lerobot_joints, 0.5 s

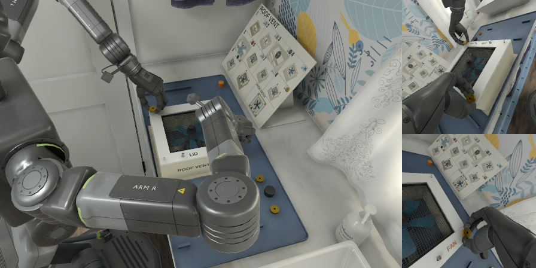R joints 108 51 -115 113 60 -57 68, 499 -205 114, 1 0 -100, 100 9 0, 17, tips 14 31 124, 24 63 125, 6 62 125, -10 42 56, -22 42 51. L joints 128 34 -138 125 69 -22 50, 385 72 113, -1 0 -100, -61 79 0, 17, tips 15 -32 124, 24 -63 125, 6 -64 125, -10 -43 56, -22 -42 51. Torso joints 346. Base. Camera 38 -630 822, 42 53 -74, 80 -61 2
{"right_j1.pos": 107.6, "right_j2.pos": 51.5, "right_j3.pos": -114.8, "right_j4.pos": 113.0, "right_j5.pos": 59.6, "right_j6.pos": -56.9, "right_j7.pos": 68.4, "right_grip.pos": 17, "right_thumb_x.pos": 14.4, "right_thumb_y.pos": 30.5, "right_thumb_z.pos": 123.9, "right_index_x.pos": 23.9, "right_index_y.pos": 62.5, "right_index_z.pos": 125.4, "right_middle_x.pos": 5.6, "right_middle_y.pos": 61.8, "right_middle_z.pos": 124.7, "right_ring_x.pos": -10.4, "right_ring_y.pos": 42.2, "right_ring_z.pos": 56.1, "right_little_x.pos": -22.1, "right_little_y.pos": 41.9, "right_little_z.pos": 50.9, "left_j1.pos": 127.8, "left_j2.pos": 34.0, "left_j3.pos": -138.4, "left_j4.pos": 125.3, "left_j5.pos": 69.4, "left_j6.pos": -22.3, "left_j7.pos": 49.8, "left_grip.pos": 18, "left_thumb_x.pos": 15.1, "left_thumb_y.pos": -31.5, "left_thumb_z.pos": 124.0, "left_index_x.pos": 23.7, "left_index_y.pos": -63.0, "left_index_z.pos": 124.9, "left_middle_x.pos": 5.7, "left_middle_y.pos": -63.6, "left_middle_z.pos": 125.1, "left_ring_x.pos": -10.0, "left_ring_y.pos": -43.2, "left_ring_z.pos": 55.8, "left_little_x.pos": -21.9, "left_little_y.pos": -41.9, "left_little_z.pos": 50.6, "t1.pos": 346.1, "forward.pos": 0.0, "left.pos": 0.0, "turn_left.pos": 0.0}

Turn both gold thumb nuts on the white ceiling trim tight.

{"right_j1.pos": 106.3, "right_j2.pos": 45.8, "right_j3.pos": -113.2, "right_j4.pos": 112.9, "right_j5.pos": 56.9, "right_j6.pos": -71.9, "right_j7.pos": 91.1, "right_grip.pos": 2, "right_thumb_x.pos": 17.3, "right_thumb_y.pos": 42.5, "right_thumb_z.pos": 120.9, "right_index_x.pos": 22.6, "right_index_y.pos": 55.3, "right_index_z.pos": 123.3, "right_middle_x.pos": 5.7, "right_middle_y.pos": 56.8, "right_middle_z.pos": 123.7, "right_ring_x.pos": -10.4, "right_ring_y.pos": 43.1, "right_ring_z.pos": 56.1, "right_little_x.pos": -21.6, "right_little_y.pos": 41.5, "right_little_z.pos": 51.1, "left_j1.pos": 120.6, "left_j2.pos": 38.9, "left_j3.pos": -131.1, "left_j4.pos": 118.1, "left_j5.pos": 109.5, "left_j6.pos": -24.9, "left_j7.pos": -10.4, "left_grip.pos": 2, "left_thumb_x.pos": 15.2, "left_thumb_y.pos": -43.6, "left_thumb_z.pos": 120.5, "left_index_x.pos": 22.9, "left_index_y.pos": -57.8, "left_index_z.pos": 123.4, "left_middle_x.pos": 6.3, "left_middle_y.pos": -57.7, "left_middle_z.pos": 122.7, "left_ring_x.pos": -10.1, "left_ring_y.pos": -43.4, "left_ring_z.pos": 55.7, "left_little_x.pos": -21.6, "left_little_y.pos": -41.9, "left_little_z.pos": 50.5, "t1.pos": 346.6, "forward.pos": 0.0, "left.pos": 0.2, "turn_left.pos": 0.0}
